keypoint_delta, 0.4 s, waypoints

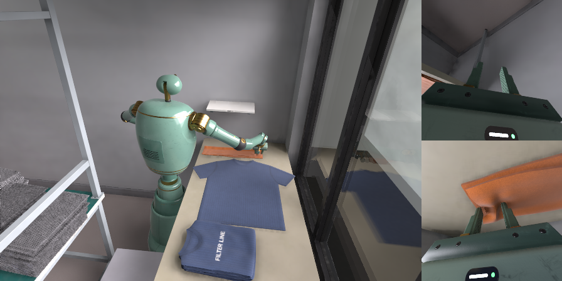R 404 1055 1785, 6 88 48, -99 0 12, 42. L -321 1043 1900, 35 91 24, -56 0 83, 39. Base. Camera 1877, 0 47 88, 100 -1 0

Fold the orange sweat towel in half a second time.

R503501500496501500505501499 L500500500 B500500500
